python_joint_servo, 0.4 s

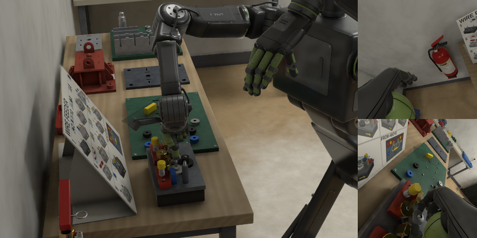R joints 102 13 -122 83 -70 101 -9, 439 -137 935, -13 6 -99, -37 -93 -1, 14, tips 18 27 106, 18 66 108, 7 45 63, -10 43 56, -22 42 51. L joints 128 54 -80 113 95 -100 60, 403 212 1278, 0 0 -100, -100 0 0, 96, tips 15 12 123, 21 -106 124, 4 -106 125, -13 -107 122, -28 -104 102. Torso joints 447. Base. Camera 1109 1028 1766, -45 -76 -47, -85 53 -4
right.servo_j([1.774, 0.224, -2.124, 1.447, -1.228, 1.754, -0.149])
right.gripper.move(0.014)
right.move_thumb(0.018, 0.027, 0.106)
right.move_index(0.018, 0.066, 0.108)
right.move_middle(0.007, 0.045, 0.063)
right.move_ring(-0.010, 0.043, 0.056)
right.move_little(-0.022, 0.042, 0.051)
left.servo_j([2.237, 0.939, -1.388, 1.969, 1.660, -1.750, 1.041])
left.gripper.move(0.096)
left.move_thumb(0.015, 0.012, 0.123)
left.move_index(0.021, -0.106, 0.124)
left.move_middle(0.004, -0.106, 0.125)
left.move_ring(-0.013, -0.107, 0.122)
left.move_little(-0.028, -0.104, 0.102)
torso.move(0.447)
base.move(0.000, 0.000, 0.000)

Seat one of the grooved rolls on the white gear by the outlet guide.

right.gripper.move(0.020)
right.move_thumb(0.017, 0.023, 0.107)
right.move_index(0.017, 0.069, 0.108)
right.move_middle(0.007, 0.044, 0.062)
right.move_ring(-0.010, 0.041, 0.056)
right.move_little(-0.021, 0.042, 0.052)
